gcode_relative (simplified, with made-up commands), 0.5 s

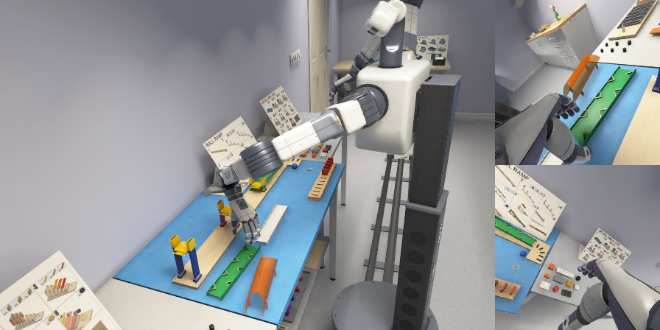R 409 -473 334, 0 0 -100, 100 0 0, 96, tips 15 -12 123, 21 106 124, 4 106 125, -13 107 122, -28 104 102. L 403 448 73, 4 11 -99, 96 -28 0, 69, tips 15 -5 124, 21 -88 126, 4 -88 125, -12 -89 121, -28 -91 109. Base. Camera -291 1254 842, 56 -71 -42, -81 -58 -9

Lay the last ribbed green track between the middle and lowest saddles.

T2 G91 G1 X-27.9 Y65.3 Z-22.1 A0.3 B0.1 C18.3 S68.3
